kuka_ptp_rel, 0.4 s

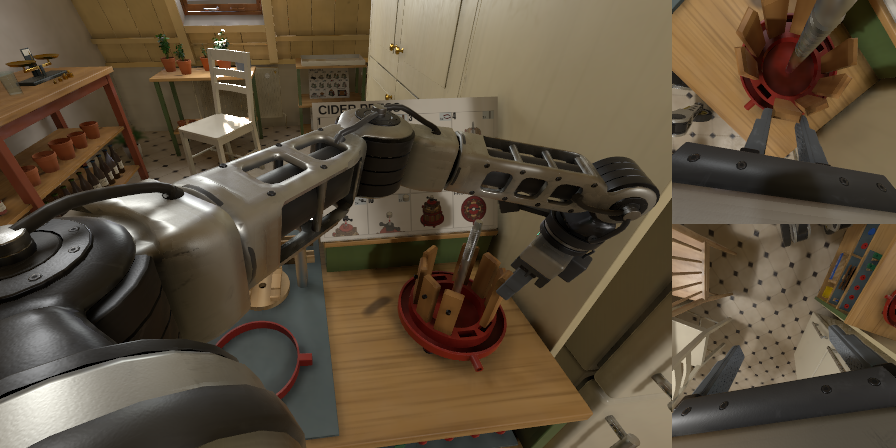R joints -16 133 38 102 -47 94 -146, 369 -283 458, 0 0 -100, 0 100 0, 110. L joints 87 21 -96 66 -99 94 140, 544 173 174, -2 25 -97, 100 8 0, 31. Torso joints 460. Base. Head 52 37. Camera 94 68 567, 50 63 -60, 78 -62 0

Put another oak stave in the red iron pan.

L: PTP_REL {A1 -0.75, A2 -0.78, A3 -0.54, A4 -0.77, A5 -0.63, A6 -0.43, A7 0.22}
L: GRIP(21.3)
